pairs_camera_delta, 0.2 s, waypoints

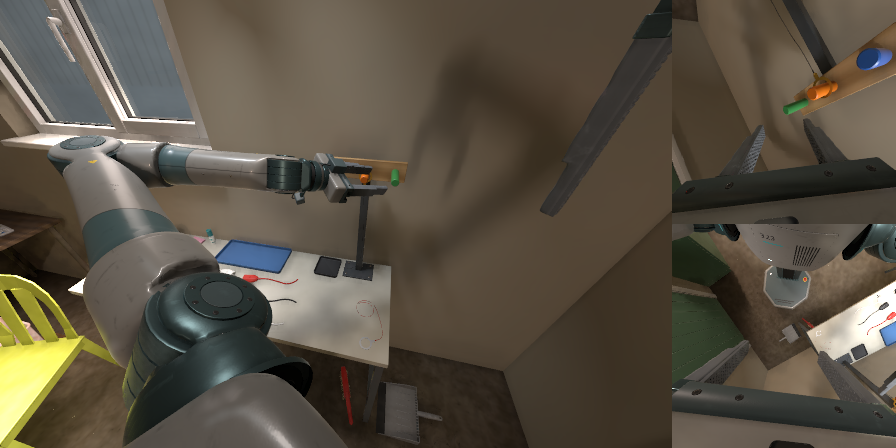R 235 11 149, 0 81 59, -61 -47 64, 128. L 105 -121 617, 83 -7 55, -40 -76 51, 72. Camera 1603, 0 -81 -59

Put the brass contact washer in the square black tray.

R: position x=+0 y=+0 z=+0 rotation rx=+0.1 ry=+0.0 rz=+0.0 | L: position x=+2 y=+7 z=+6 rotation rx=+8.4 ry=+4.1 rz=-5.6
